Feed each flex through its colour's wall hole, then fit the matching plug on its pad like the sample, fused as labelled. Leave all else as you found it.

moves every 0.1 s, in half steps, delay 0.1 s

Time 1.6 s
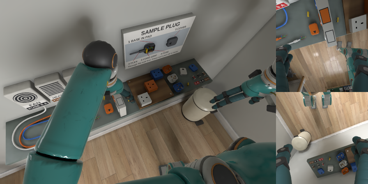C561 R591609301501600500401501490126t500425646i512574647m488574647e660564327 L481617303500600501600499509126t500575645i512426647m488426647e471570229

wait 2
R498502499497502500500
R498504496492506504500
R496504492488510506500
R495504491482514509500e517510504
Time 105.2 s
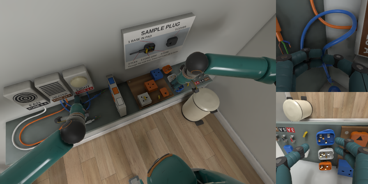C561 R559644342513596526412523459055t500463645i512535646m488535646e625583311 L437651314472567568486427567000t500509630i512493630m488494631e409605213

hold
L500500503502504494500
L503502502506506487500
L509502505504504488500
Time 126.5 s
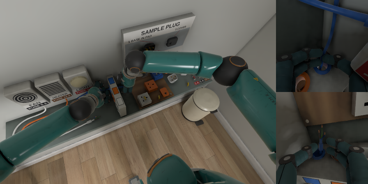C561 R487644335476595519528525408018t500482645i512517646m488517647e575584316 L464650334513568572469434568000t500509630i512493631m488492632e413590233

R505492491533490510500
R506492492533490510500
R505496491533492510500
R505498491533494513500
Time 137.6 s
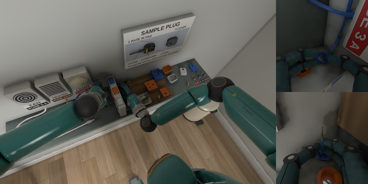C561 R485648337447513584513599492002t500489645i512508646m488509646e578605312 L465641325499576565464439570019t500520629i512483630m488483631e413583235

L516426431e481452470
L515444446e487464474
L508474473
hold
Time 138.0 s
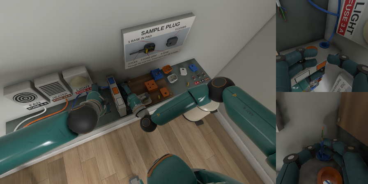C561 R485647337447513584512599493002t500490645i512508646m488509646e578605311 L468629314498575566464438570018t500518629i512483630m488483631e410576230

hold
hold
hold
L502498501
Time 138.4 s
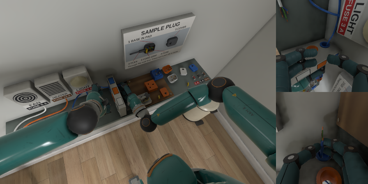C561 R485648337447513584513599492002t500490645i512508646m488509646e578605311 L468629314498576565464438570018t500518629i512483630m488483631e410575230

hold
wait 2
Lt500502503i500498502m500498502
Lt500513512i500486511m500486511
Lt500531518i500465518m500465517
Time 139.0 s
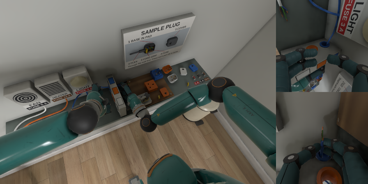C561 R485648337447513584513599492002t500490645i512508646m488509646e578605311 L468629314498576565464438570018t500519629i512483631m488483631e410575230

Lt500546514i500455514m500455514
Lt500540506i500460506m500460506
Lt500530499i500476500
Li500485498m500486498
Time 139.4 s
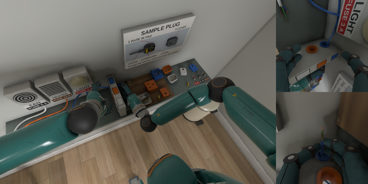C561 R485648337447513584513599492002t500490645i512508646m488509646e578605311 L468629314498576565464438570103t500560648i512441649m488440649e410575230

hold
hold
R515474494494500495500 Lt500491500i500509500m500508500
R527450491484498488500 Lt500488500i500512500m500511500
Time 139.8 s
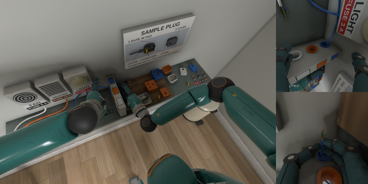C561 R485648337447513584513599492002t500490645i512508646m488509646e578605311 L468629314498576565464438570126t500575646i512426647m488427647e410575230

R532452495477498484500i500483492m500479490 Lt500489500i500511500m500511500
R531468496470496484500t500523487i500485493m500477488e538434523 Lt500491499i500510499m500509499
R530480498468494482500t500517490i500489494m500473486e539434518 L500500500t500493499i500511499m500510499
R531486499466494481500 Lt500494499i500511499m500510499
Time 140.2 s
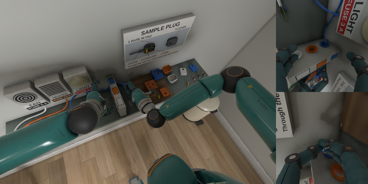C561 R492640335448533579524594477000t500495643i512500643m488512648e586593316 L468629314498576565464438570105t500562646i512440647m488440647e410575230

R531486499466496481500 Lt500494500i500512500m500511500
R533488500466496481500 Lt500493500i500513500m500512500
R533490500466494481500 Lt500492500i500513500m500513500
R533490500466494481500 Lt500492500i500512500m500512500
